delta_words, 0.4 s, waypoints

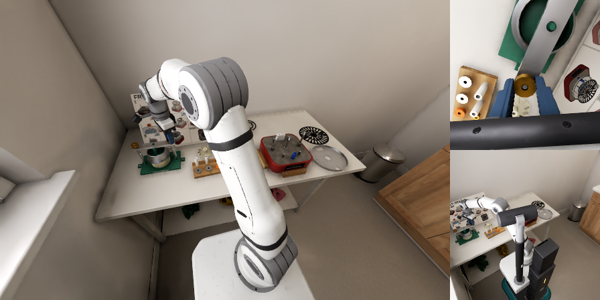R -251 457 510, 0 100 0, -64 0 77, 27. Base. Head -14 46. Camera 608, 0 72 70, 100 0 0

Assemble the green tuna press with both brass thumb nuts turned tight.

R left 1 cw 54 close 9 B500500500
